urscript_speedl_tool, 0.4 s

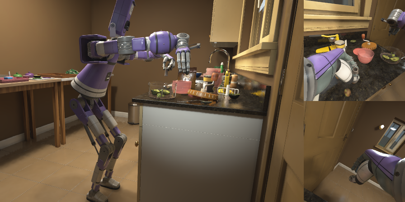R 160 31 908, 8 93 -36, -23 -34 -91, 18, tips 15 30 125, 21 63 125, 4 64 125, -12 64 122. L 111 42 1479, -27 82 -51, -88 0 47, 14, tips 15 -31 124, 23 -59 125, 6 -62 125, -10 -43 56. Base. Camera 1099, 1 19 98, 100 -4 0

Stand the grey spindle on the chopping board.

speedl(in_tool([0.063, -0.161, 0.089, 0.00, -0.02, 0.03]), a=5) # right
rq_move(207) # right
set_thumb([0.000, 0.000, 0.000]) # right
set_index([0.000, 0.000, 0.000]) # right
set_middle([0.000, 0.000, 0.000]) # right
set_ring([0.000, 0.000, 0.000]) # right
speedl(in_tool([-0.198, 0.051, -0.116, 0.23, 0.01, -0.32]), a=5) # left
rq_move(254) # left
set_thumb([0.000, 0.000, 0.000]) # left
set_index([0.000, 0.000, 0.000]) # left
set_middle([0.000, 0.000, 0.000]) # left
set_ring([0.000, 0.000, 0.000]) # left
set_base([0.000, 0.000, 0.000])
